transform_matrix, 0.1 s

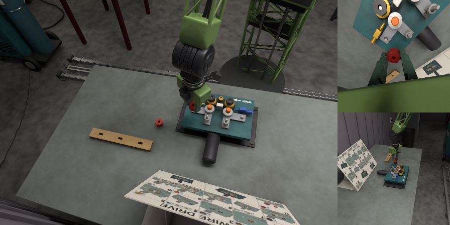R 857 136 975, 0 0 -100, 18 98 0, 31. Base. Camera 1200 422 1648, -34 -42 -84, -67 73 -10
matrix: -0.984 0.176 -0.002 0.857 0.176 0.984 -0.004 0.136 0.001 -0.004 -1.000 0.975; gripper: 0.031
base: 0.000 0.000 0.000

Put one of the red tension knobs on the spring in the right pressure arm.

matrix: -0.992 0.125 -0.004 0.847 0.125 0.992 -0.001 0.170 0.004 -0.002 -1.000 0.975; gripper: 0.019
